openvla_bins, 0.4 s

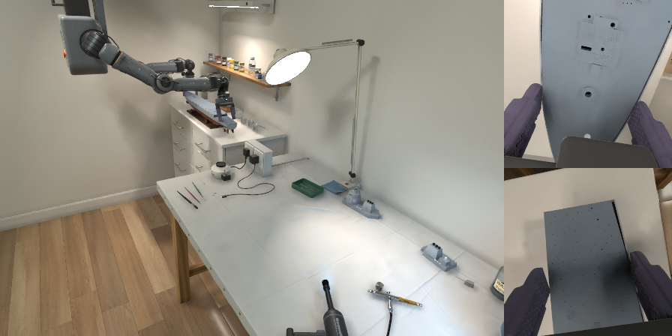R -150 -297 1897, 15 98 13, -85 19 -48, 80. L -457 -549 2353, -5 89 44, -86 19 -48, 87. Base. Camera 1496, 5 -90 -44

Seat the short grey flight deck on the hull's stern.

128 128 128 128 128 128 246 128 128 128 128 128 128 255 128 128 128
